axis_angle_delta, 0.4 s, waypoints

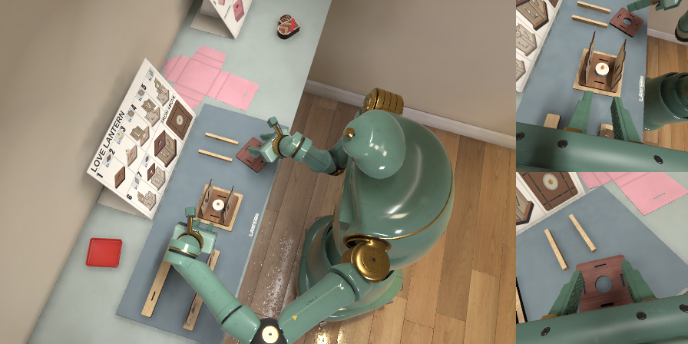R 456 -156 885, 62 -32 -72, -46 -89 -1, 54. L 546 188 967, -5 -65 -76, -100 9 0, 28. Camera 357 620 2299, 5 -43 -90, -98 -21 4

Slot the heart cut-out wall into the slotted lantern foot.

right position: 0.0 0.0 0.0
left position: -2.6 8.0 -1.7; rotation: 1.00 0.03 -0.08 3.1
